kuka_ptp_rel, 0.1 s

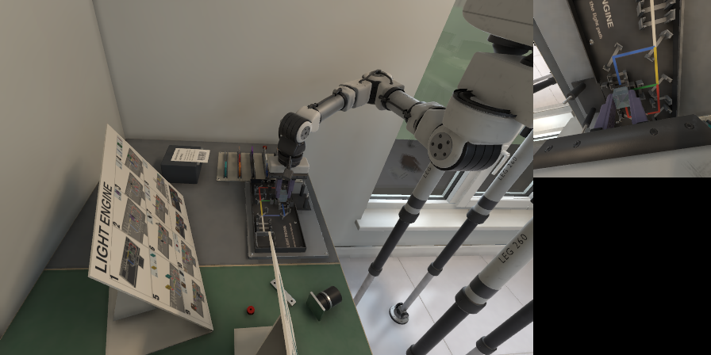R joints 88 91 -99 128 85 -82 -49, 581 -154 848, 0 0 -100, 100 0 0, 23. Torso joints 640. Base. Camera 751 476 1389, -14 -79 -60, -99 10 10

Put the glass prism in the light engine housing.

PTP_REL {A1 0.12, A2 -0.01, A3 0.08, A4 0.07, A5 -0.02, A6 0.08, A7 -0.07}
GRIP(35.0)
